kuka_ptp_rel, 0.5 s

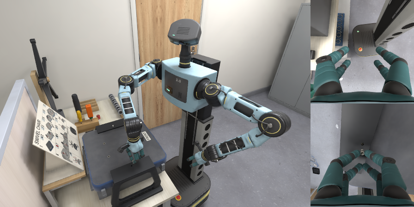R joints 85 -7 -101 64 -90 79 -23, 459 101 906, 0 0 -100, 9 -100 0, 8, tips 19 -11 131, 19 12 132, -19 7 131, -19 -6 131. L joints 52 96 -124 133 82 -22 10, 132 227 781, -8 -55 -83, -99 14 0, 60, tips 19 38 131, 19 -38 131, -19 -38 131, -19 38 131. Torso joints 728. Base. Camera 737 689 1635, -49 -70 -52, -81 58 -2

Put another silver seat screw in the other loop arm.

R: PTP_REL {A1 -0.60, A2 -0.76, A3 -0.20, A4 -2.21, A5 -0.05, A6 -0.29, A7 -1.38}
R: GRIP(0.0)
L: PTP_REL {A1 0.01, A2 0.00, A3 0.01, A4 -0.04, A5 0.15, A6 -0.02, A7 -0.13}
L: GRIP(60.0)
